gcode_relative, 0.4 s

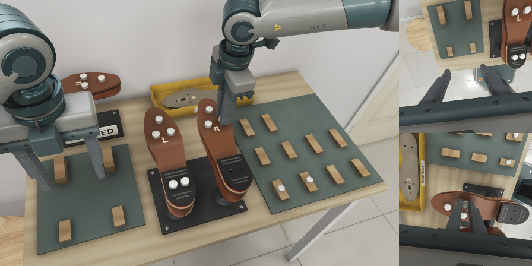R 549 103 194, 0 0 -100, -98 -18 0, 17. L 363 414 276, 0 0 -100, 17 -99 0, 77. Base. Camera 77 268 736, 61 -14 -78, -14 -99 7

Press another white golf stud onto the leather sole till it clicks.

T1 G91 G1 X-0.2 Y0.7 Z-5.0 A0.0 B0.0 C0.0 S0.0
